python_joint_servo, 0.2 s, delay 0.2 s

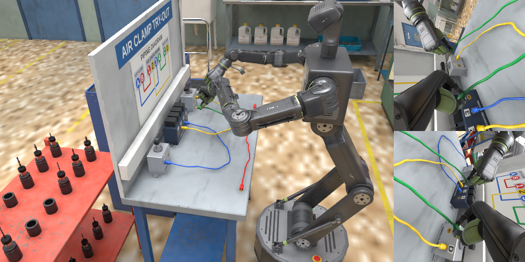R joints 49 52 -42 94 78 -57 -64, 582 -254 139, 54 -10 -84, 19 98 0, 2, tips 16 34 124, 16 58 126, 6 45 62, -10 43 56, -22 41 51. L joints 72 16 -76 88 47 -55 -16, 580 -58 140, 55 13 -83, -20 98 1, 2, tips 15 -35 124, 16 -58 125, 7 -45 63, -10 -43 56, -22 -42 51. Torso joints 467. Base. Camera 222 1417 996, 21 -81 -55, -97 -23 -4
right.servo_j([0.856, 0.900, -0.738, 1.637, 1.370, -0.996, -1.111])
right.gripper.move(0.002)
right.move_thumb(0.016, 0.034, 0.124)
right.move_index(0.016, 0.058, 0.126)
right.move_middle(0.006, 0.045, 0.062)
right.move_ring(-0.010, 0.043, 0.056)
right.move_little(-0.022, 0.041, 0.051)
left.servo_j([1.251, 0.278, -1.331, 1.529, 0.828, -0.963, -0.272])
left.gripper.move(0.002)
left.move_thumb(0.015, -0.035, 0.124)
left.move_index(0.016, -0.058, 0.125)
left.move_middle(0.007, -0.045, 0.063)
left.move_ring(-0.010, -0.043, 0.056)
left.move_little(-0.022, -0.042, 0.051)
torso.move(0.467)
base.move(0.000, 0.000, 0.000)

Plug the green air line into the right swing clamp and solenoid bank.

right.servo_j([0.861, 0.727, -0.752, 1.267, 1.552, -1.021, -1.619])
right.gripper.move(0.000)
right.move_thumb(0.018, 0.060, 0.113)
right.move_index(0.021, 0.032, 0.114)
right.move_little(-0.021, 0.041, 0.052)
left.servo_j([1.185, 0.196, -1.369, 1.185, 1.139, -0.688, -0.800])
left.gripper.move(0.000)
left.move_thumb(0.020, -0.065, 0.110)
left.move_index(0.022, -0.028, 0.110)
left.move_little(-0.021, -0.041, 0.052)
